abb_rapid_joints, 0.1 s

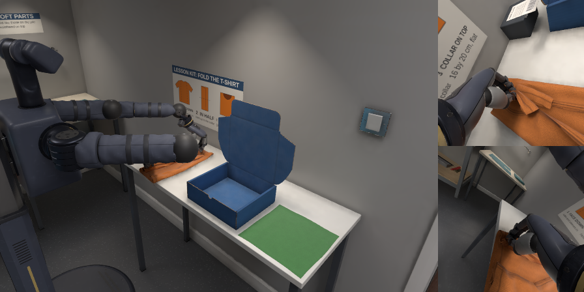R joints 90 42 -116 115 88 -16 -10, 436 -13 852, 5 25 -97, 20 95 25, 0, tips 13 50 120, 19 57 126, 4 57 126, -13 50 121, -28 52 109. L joints 80 -5 -83 31 83 -54 -9, 711 -60 867, -6 5 -100, -73 68 8, 0, tips 17 -47 121, 21 -61 126, 4 -53 124, -12 -51 122, -28 -53 109. Torso joints 646. Base. Camera -173 -1077 1549, 64 63 -44, 71 -71 1
T_ROB_R: MoveAbsJ [90.5,41.8,-115.8,114.7,88.0,-15.5,-10.4], vmax, fine, tool0;
T_ROB_R: g_MoveTo 0.0;
T_ROB_R: Set_thumb [12.9,50.2,119.7];
T_ROB_R: Set_index [18.8,56.7,125.6];
T_ROB_R: Set_middle [3.5,57.3,125.9];
T_ROB_R: Set_ring [-12.8,49.9,121.4];
T_ROB_R: Set_little [-27.5,51.8,109.4];
T_ROB_L: MoveAbsJ [80.4,-4.9,-82.5,30.9,83.0,-53.7,-8.8], vmax, fine, tool0;
T_ROB_L: g_MoveTo 0.0;
T_ROB_L: Set_thumb [17.4,-47.2,121.5];
T_ROB_L: Set_index [20.6,-60.6,126.1];
T_ROB_L: Set_middle [3.8,-53.2,124.1];
T_ROB_L: Set_ring [-12.4,-50.5,121.9];
T_ROB_L: Set_little [-27.9,-53.2,109.3];
Set_torso [646.4];
Set_base [0.0,0.0,0.0];

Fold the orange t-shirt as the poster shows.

T_ROB_R: MoveAbsJ [89.5,42.2,-115.8,114.5,88.8,-14.8,-12.1], vmax, fine, tool0;
T_ROB_R: Set_thumb [18.9,70.4,108.4];
T_ROB_R: Set_index [19.8,36.7,116.5];
T_ROB_R: Set_middle [4.9,46.1,120.6];
T_ROB_R: Set_ring [-12.8,50.7,121.4];
T_ROB_R: Set_little [-27.4,52.6,109.4];
T_ROB_L: MoveAbsJ [79.5,-5.6,-82.6,29.8,82.4,-52.7,-8.6], vmax, fine, tool0;
T_ROB_L: Set_thumb [20.0,-71.8,107.6];
T_ROB_L: Set_index [20.3,-39.6,117.5];
T_ROB_L: Set_middle [4.6,-45.9,120.7];
T_ROB_L: Set_little [-27.8,-53.1,109.4];
Set_base [-0.2,0.0,0.0];
